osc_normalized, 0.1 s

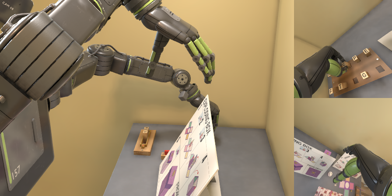R 419 81 1258, 0 0 -100, 100 0 0, 96, tips 15 -12 123, 21 106 124, 4 106 125, -13 107 122, -28 104 102. L 472 620 861, -1 1 -100, -100 -3 1, 4, tips 15 -32 124, 17 -59 125, 6 -44 69, -10 -40 61, -21 -40 55. Base. Camera 494 -648 1504, -17 91 -38, 98 18 -2

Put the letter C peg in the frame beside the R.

[0.000, 0.000, 0.000, 0.000, 0.000, 0.000, -1.00, 0.000, 0.000, 0.000, 0.000, 0.000, 0.000, 0.000, 0.000, 0.000, 0.000, 0.000, 0.000, 0.000, 0.000, 0.000, -0.070, 0.009, 0.110, 0.000, 0.000, 0.000, 1.00, 0.000, 0.000, 0.000, 0.000, 0.000, 0.000, 0.000, 0.000, -0.006, 0.000, 0.000, -0.006, -0.002, 0.000, -0.008, 0.000, 0.000, 0.000]
